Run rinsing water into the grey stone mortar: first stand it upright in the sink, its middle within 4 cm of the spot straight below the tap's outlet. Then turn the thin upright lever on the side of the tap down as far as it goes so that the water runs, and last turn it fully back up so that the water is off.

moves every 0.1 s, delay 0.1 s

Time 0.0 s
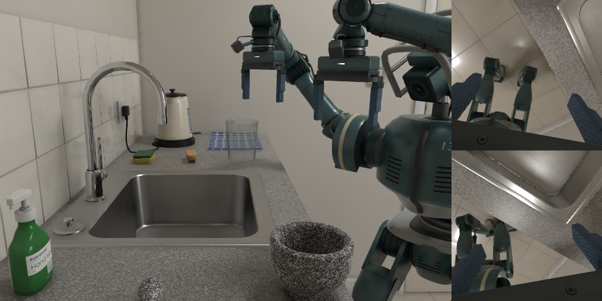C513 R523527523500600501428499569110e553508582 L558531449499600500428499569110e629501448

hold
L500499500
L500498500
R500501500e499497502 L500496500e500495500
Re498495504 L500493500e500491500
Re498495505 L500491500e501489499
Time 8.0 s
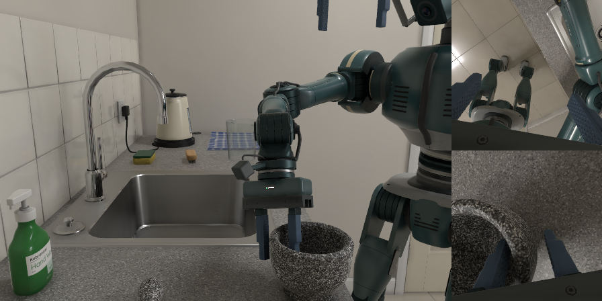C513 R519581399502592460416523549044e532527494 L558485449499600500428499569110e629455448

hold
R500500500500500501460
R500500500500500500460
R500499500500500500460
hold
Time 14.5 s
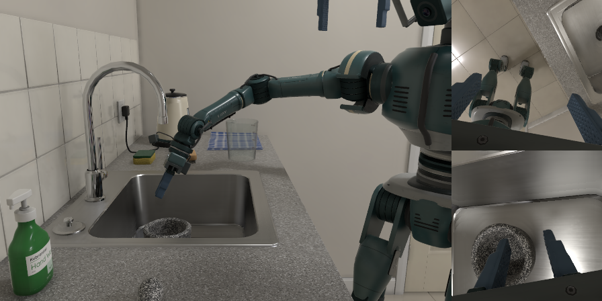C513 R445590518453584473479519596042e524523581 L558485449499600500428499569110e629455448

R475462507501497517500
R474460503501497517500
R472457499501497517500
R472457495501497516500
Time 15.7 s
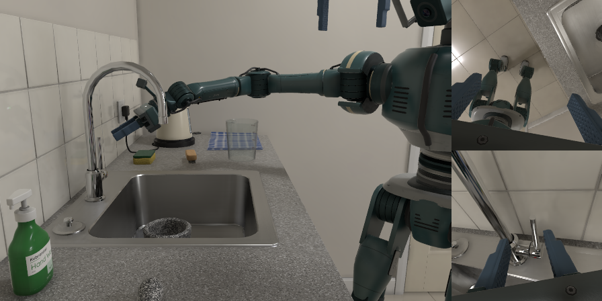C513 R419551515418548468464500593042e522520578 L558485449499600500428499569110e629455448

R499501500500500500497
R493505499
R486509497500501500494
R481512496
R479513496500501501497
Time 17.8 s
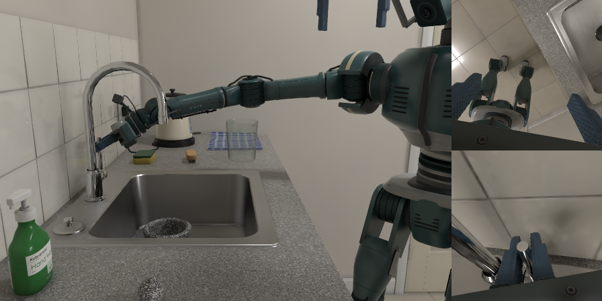C513 R402560512417546469467502594012e516525559 L558485449499600500428499569110e629455448

R513503501509500501500
R516504501510500501500
R518506501511501502500
R518507501511502502500
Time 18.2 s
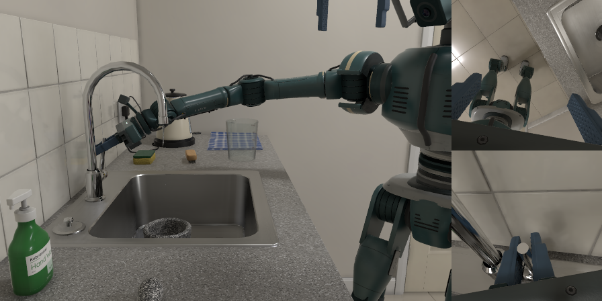C513 R407561512415545473468495595012e518525565 L558485449499600500428499569110e629455448

R517509501511503501500
R516510501512504501500
R516511501512504501500
R514512501511505501500
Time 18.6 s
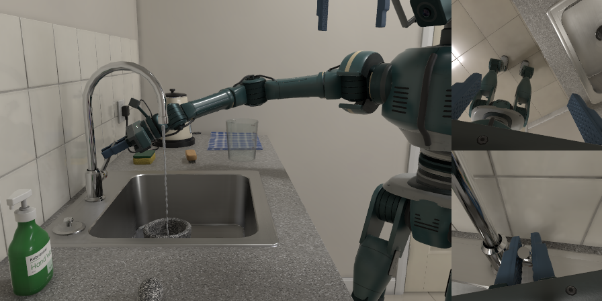C513 R413563513412544480472486595013e519525569 L558485449499600500428499569110e629455448

R512512501510505501500
R511512501510506500500
R508510501
hold
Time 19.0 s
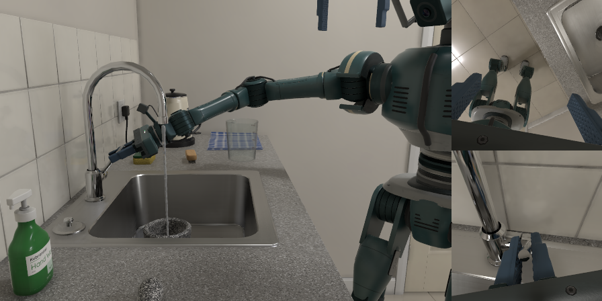C513 R416566513411542485475481595013e519526570 L558485449499600500428499569110e629455448

hold
hold
hold
hold
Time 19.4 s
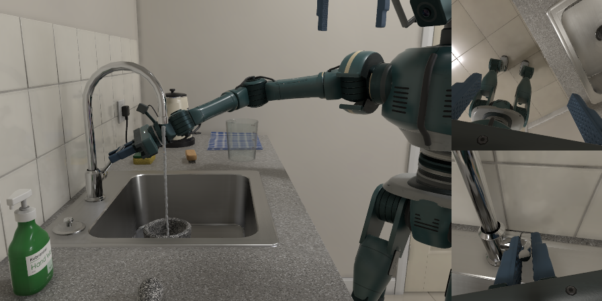C513 R416566513411542485475481595013e519526570 L558485449499600500428499569110e629455448

hold
hold
hold
hold
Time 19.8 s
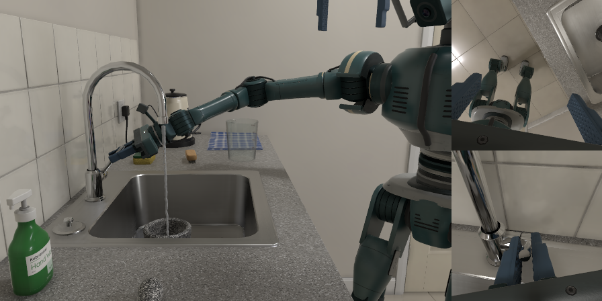C513 R416566513411542485475481595013e519526570 L558485449499600500428499569110e629455448

hold
hold
hold
hold
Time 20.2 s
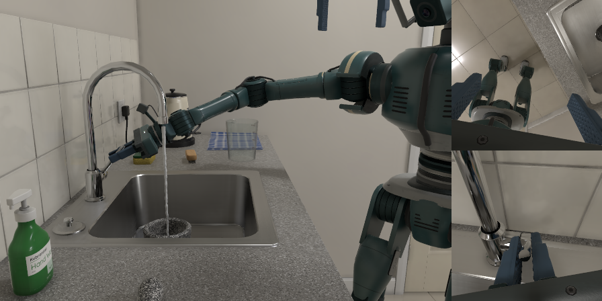C513 R416566513411542485475481595013e519526570 L558485449499600500428499569110e629455448

hold
hold
hold
hold
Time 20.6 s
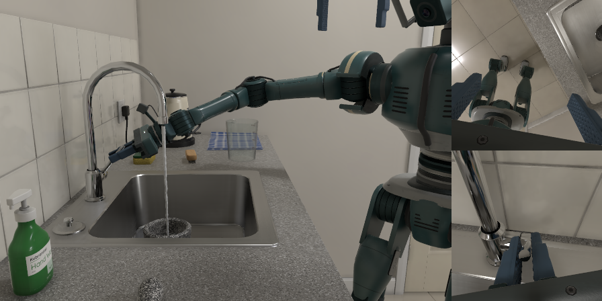C513 R416566513411542485475481595013e519526570 L558485449499600500428499569110e629455448

hold
hold
hold
hold
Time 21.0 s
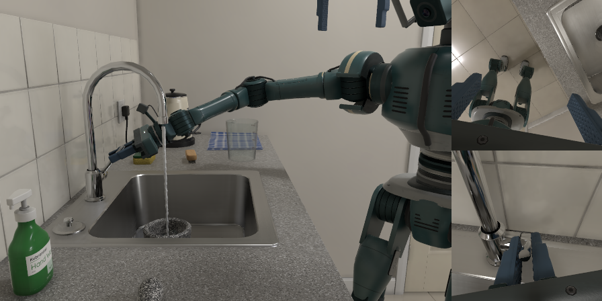C513 R416566513411542485475481595013e519526570 L558485449499600500428499569110e629455448

hold
hold
hold
hold
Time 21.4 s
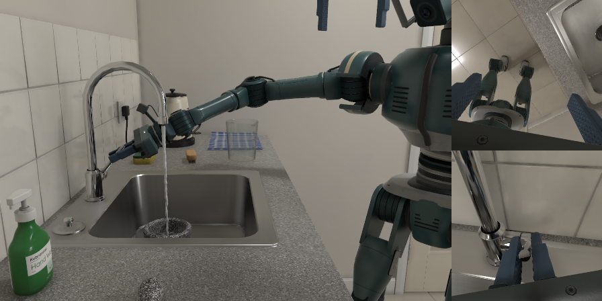C513 R416566513411542485475481595013e519526570 L558485449499600500428499569110e629455448

hold
hold
hold
R506509500
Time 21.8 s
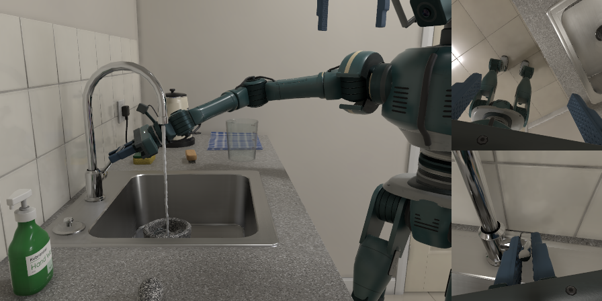C513 R416566513411542485475481595013e519526570 L558485449499600500428499569110e629455448

R503506499506502498500
R499502499504501498500
R494498499502500498500
R489494498501500498500
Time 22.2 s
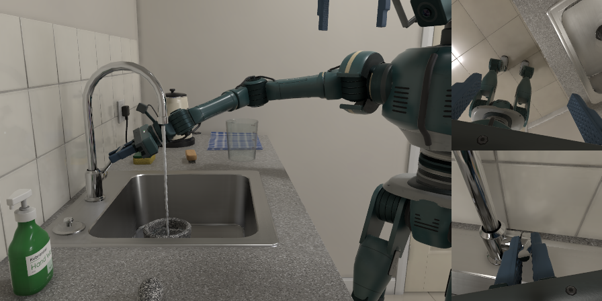C513 R416566513412544482472483595012e519526570 L558485449499600500428499569110e629455448

R483491498499499498500
R478488497496499500500
R475489497495500502500
R473490497495500503500
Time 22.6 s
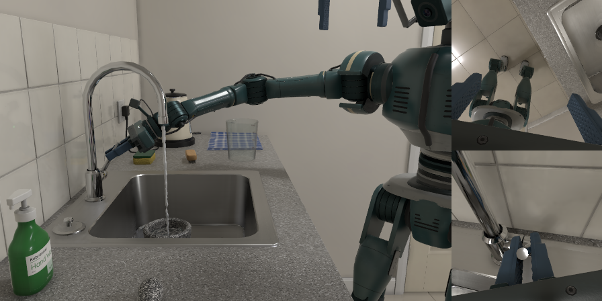C513 R413564513417551475467491594011e518524567 L558485449499600500428499569110e629455448

R473492497495501503500
R475494498497501503500
R477496498498501502500
R479497499498502502500
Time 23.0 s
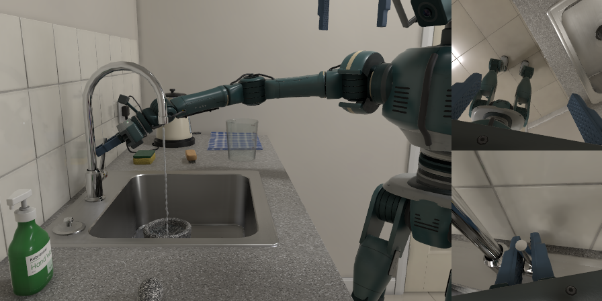C513 R405561512419549469465502594012e516524559 L558485449499600500428499569110e629455448

R485498499
hold
hold
R491498500502500503500
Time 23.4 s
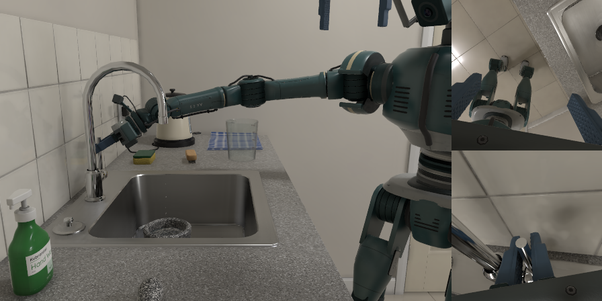C513 R403561512419549468466505594012e516525557 L559485449499600500428499569110e629455448

hold
hold
R491498500502501503517
hold
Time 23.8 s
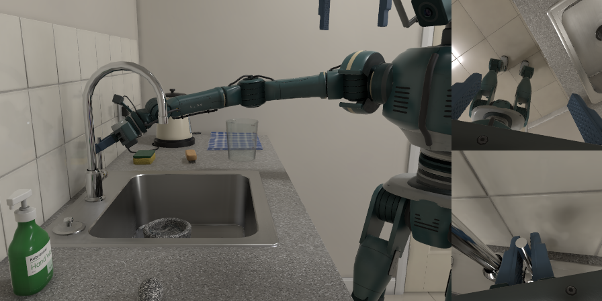C513 R403561512419548468466505594011e516525557 L559485449499600500428499569110e629455448

R492501499
hold
R502498501501500501506
R509495503501500500500
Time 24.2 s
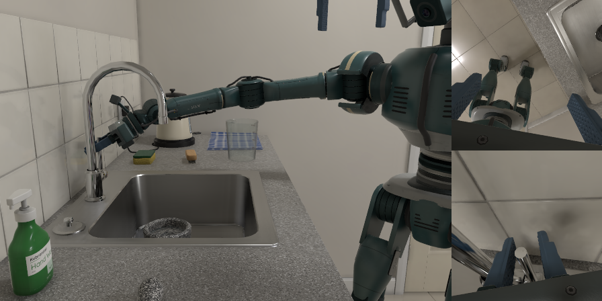C513 R401561512417547469467503594033e515525555 L558485449499600500428499569110e629455448

R517490506501500500512
R527485511
R534480515501500501517
R537478519
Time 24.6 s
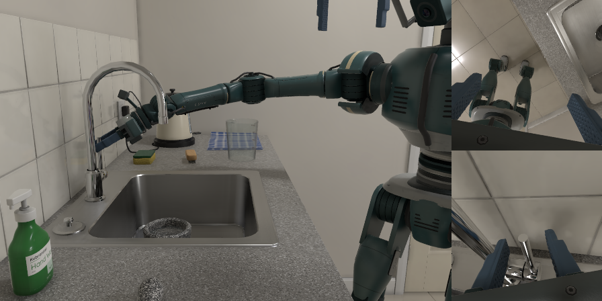C513 R410556515417547470467501594051e520521572 L558485449499600500428499569110e629455448

R536478522501500500518
R532478525
R530478525500500500511
R524482521
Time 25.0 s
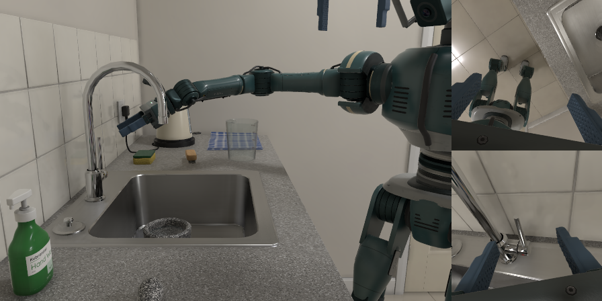C513 R425546525416547471467500594078e530518590 L558485449499600500428499569110e629455448

R517488515
R509494508
R503498502
hold
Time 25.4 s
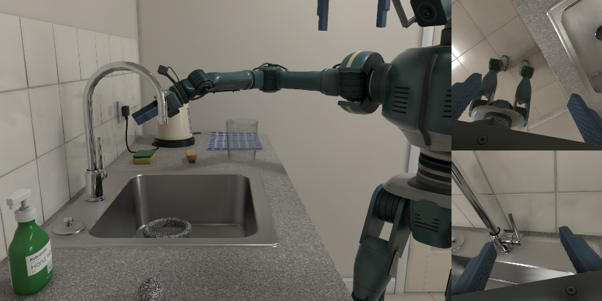C513 R431542531416547471467500594080e534517595 L558485449499600500428499569110e629455448

hold
hold
hold
hold
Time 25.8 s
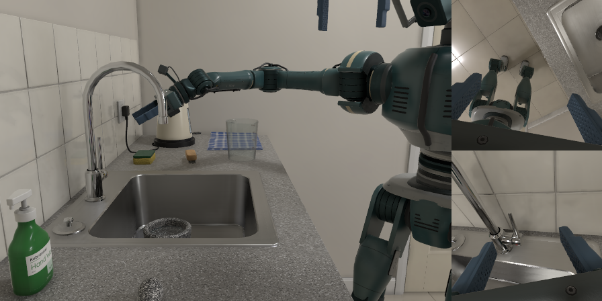C513 R431542531417547471467500594080e534517595 L558485449499600500428499569110e629455448

hold
hold
hold
hold
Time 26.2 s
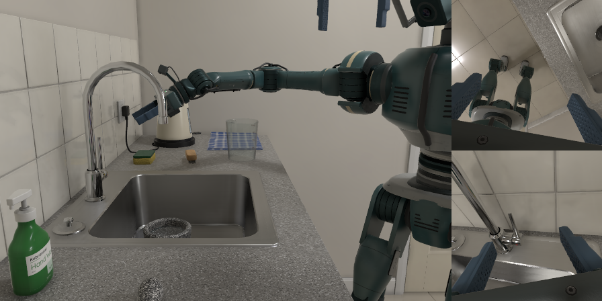C513 R431542531417547471467500594080e534517595 L558485449499600500428499569110e629455448

hold
hold
hold
hold
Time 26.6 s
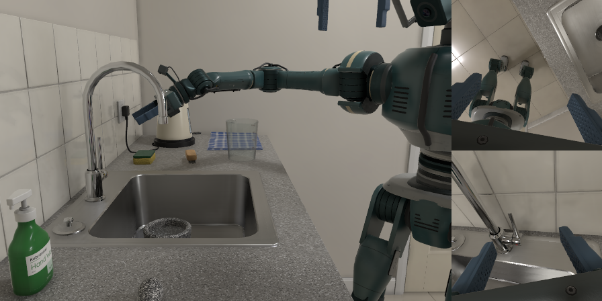C513 R431542531417547471467500594080e534517595 L558485449499600500428499569110e629455448

hold
hold
hold
hold
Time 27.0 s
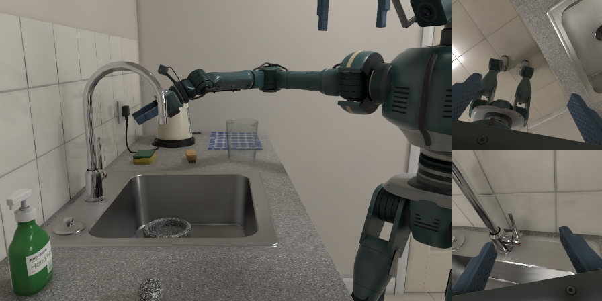C513 R431542531417547471467500594080e534517595 L558485449499600500428499569110e629455448

done
